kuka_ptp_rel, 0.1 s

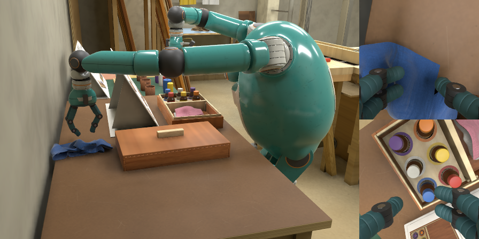R joints 107 58 -68 113 104 -95 -6, 412 -110 180, 0 -1 -100, 9 100 -1, 35, tips 0 -27 145, 12 25 146, -12 26 146. L joints 93 49 -69 38 -92 87 -133, 653 359 60, 3 2 -100, -78 -62 -3, 35, tips 0 27 145, 12 -25 147, -12 -25 146. Torso joints 454. Base. Camera 166 1400 502, 14 -93 -34, -99 -15 0

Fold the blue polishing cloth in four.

R: GRIP(35.8)
L: PTP_REL {A1 -0.09, A2 -0.57, A3 -0.06, A4 -1.03, A5 -0.05, A6 -0.28, A7 -1.05}
L: GRIP(34.9)
